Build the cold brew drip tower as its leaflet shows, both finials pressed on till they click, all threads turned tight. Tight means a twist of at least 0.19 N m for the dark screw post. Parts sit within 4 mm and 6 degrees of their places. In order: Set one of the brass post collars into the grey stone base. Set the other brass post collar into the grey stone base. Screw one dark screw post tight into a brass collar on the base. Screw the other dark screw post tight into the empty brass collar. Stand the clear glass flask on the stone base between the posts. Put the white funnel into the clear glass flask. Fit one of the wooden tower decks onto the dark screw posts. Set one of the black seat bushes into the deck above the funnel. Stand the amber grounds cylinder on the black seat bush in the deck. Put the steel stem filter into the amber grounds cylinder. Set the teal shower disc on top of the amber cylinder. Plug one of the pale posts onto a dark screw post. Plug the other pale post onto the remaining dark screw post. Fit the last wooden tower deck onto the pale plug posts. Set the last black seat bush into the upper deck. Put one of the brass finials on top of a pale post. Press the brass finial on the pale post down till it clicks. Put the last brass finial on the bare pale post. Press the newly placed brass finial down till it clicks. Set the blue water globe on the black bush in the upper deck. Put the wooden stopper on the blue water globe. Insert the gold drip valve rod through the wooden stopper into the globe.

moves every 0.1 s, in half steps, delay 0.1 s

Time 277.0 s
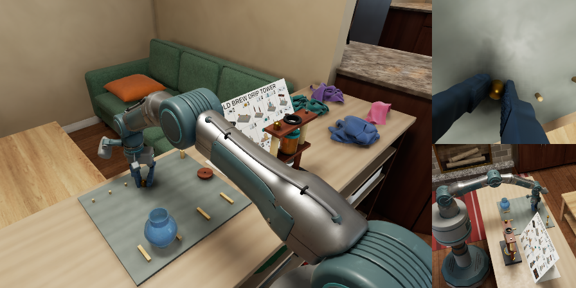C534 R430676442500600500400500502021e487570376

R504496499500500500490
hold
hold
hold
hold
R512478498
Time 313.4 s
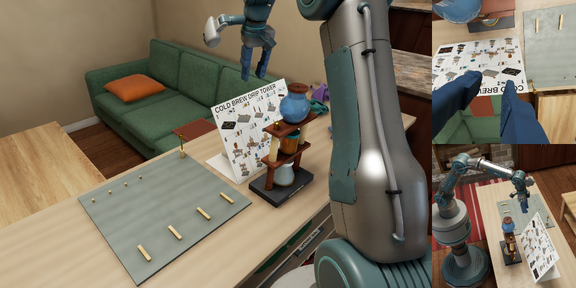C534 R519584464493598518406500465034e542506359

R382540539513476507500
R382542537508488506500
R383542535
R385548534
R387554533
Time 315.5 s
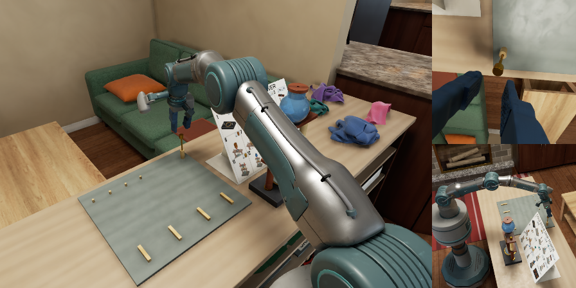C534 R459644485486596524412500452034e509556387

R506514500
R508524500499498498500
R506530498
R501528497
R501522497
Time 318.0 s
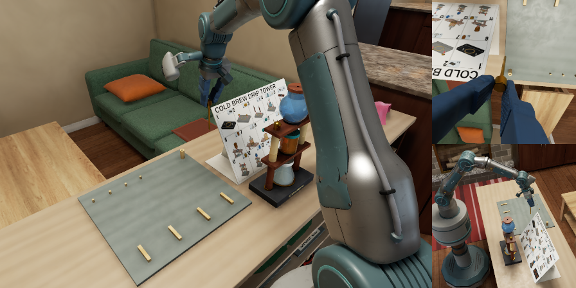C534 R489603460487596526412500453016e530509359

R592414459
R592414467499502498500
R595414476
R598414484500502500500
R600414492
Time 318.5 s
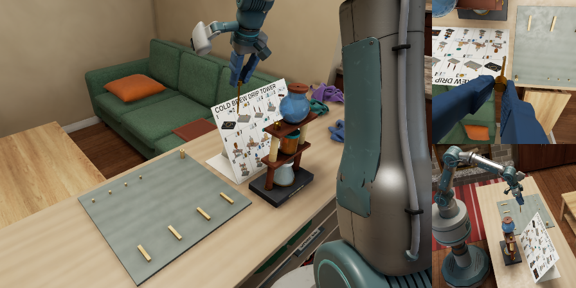C534 R515580450487596526411500454016e542497343

R602416497500502500500
R601416502
R600416504
R595420504499502498500
R589430503
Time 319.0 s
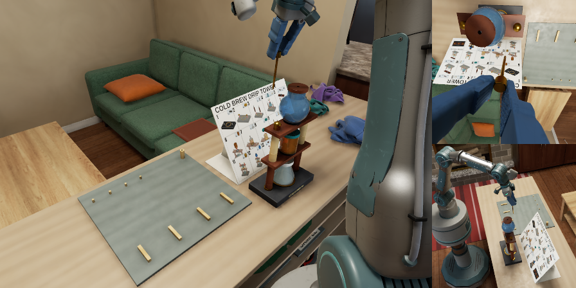C534 R540559450486596526411499455016e551494337

R574448502
R555470502
R529498499
R510518497
R501518496
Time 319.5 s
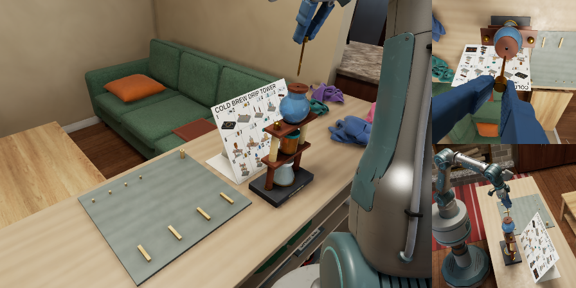C534 R555551451487596526411499455016e556495339

hold
hold
hold
R501500496
R502504493
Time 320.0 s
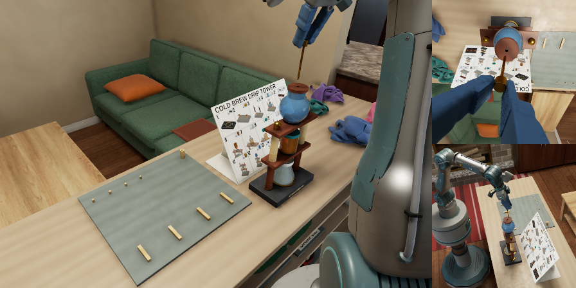C534 R555553450487596526410500455016e556495338

R503504489
R503504489
R503504489
R501506491
R500506494
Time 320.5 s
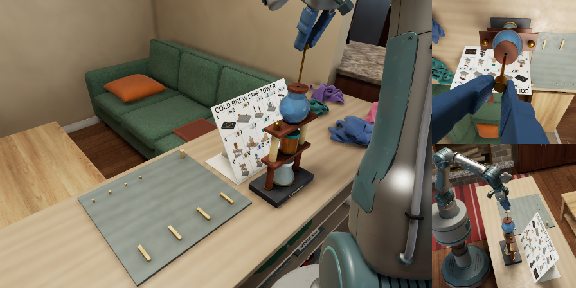C534 R556555449487596526410500455016e556494337

R498506494
R499506496
R499506496
R501506496
R499506496
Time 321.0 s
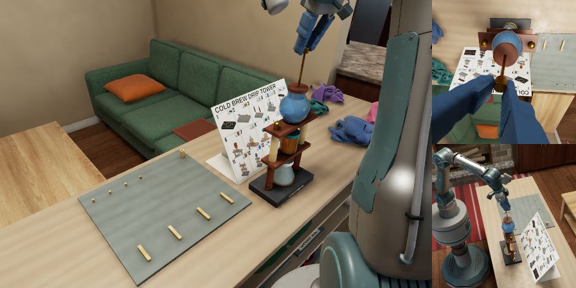C534 R556558449487596526411500455016e556494336

R499506496
R499506496
hold
hold
hold
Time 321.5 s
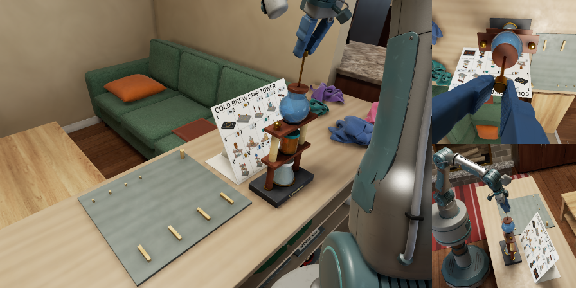C534 R556560449487596526411500455016e556494336

R499510496
R499524496
R499540496
R499550496
R499558496
R499556496
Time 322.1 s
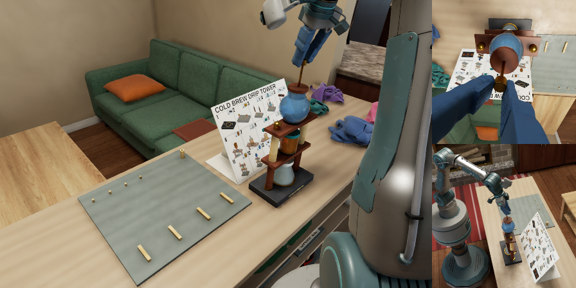C534 R556567448487596526411500455016e556494337

R499548496
R499540496
R499530496
R499520496
R499508496
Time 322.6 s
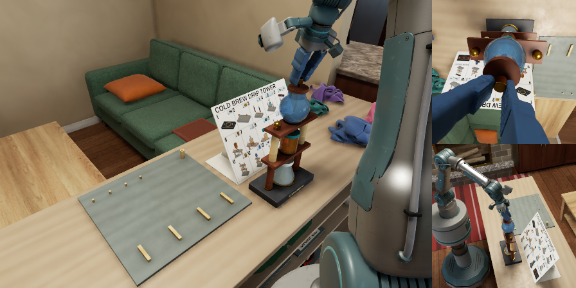C534 R556580448487596526411500455016e556495339

hold
hold
R499498496
R499496496500500500510
hold
hold
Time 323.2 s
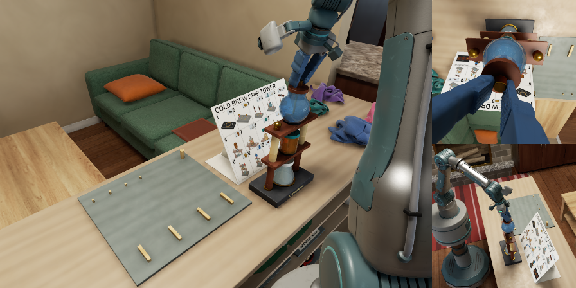C534 R556581448487596526411500455022e556495339

hold
hold
hold
R497494497
R496490495
R496476495
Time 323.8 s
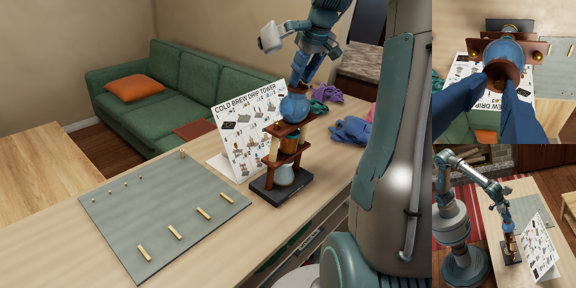C534 R556581448487596526411500455026e556495339

R500462492500500500540
R499446477500500500540
R499438456500500500540
R499446429500500500540
R498464408500500500529
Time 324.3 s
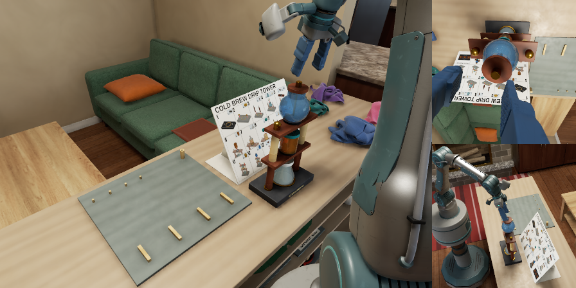C534 R555569443487596526410500455067e555493333

R499480402
R498488408
R499494423
R499496437
R498496453
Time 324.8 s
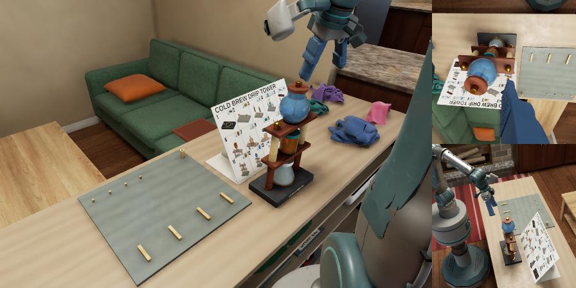C534 R555566421487595527410500455089e554488312

R498494467
R498496482
hold
hold
hold
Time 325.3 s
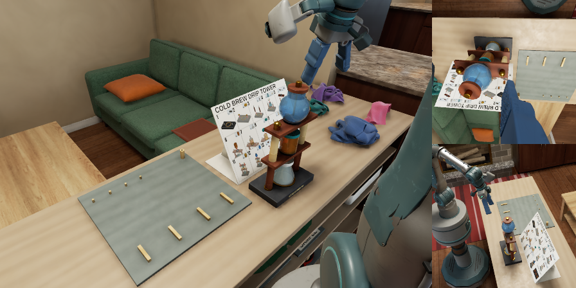C534 R555565416487596526410500455089e553488305

hold
hold
hold
hold
hold
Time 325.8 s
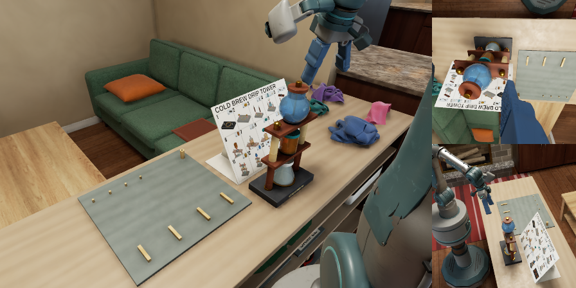C534 R555565416487596526410500455089e553488305

hold
hold
hold
hold
hold
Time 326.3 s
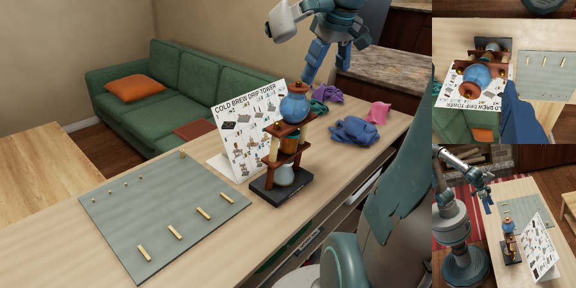C534 R555565416487596526411500455089e553488305

done
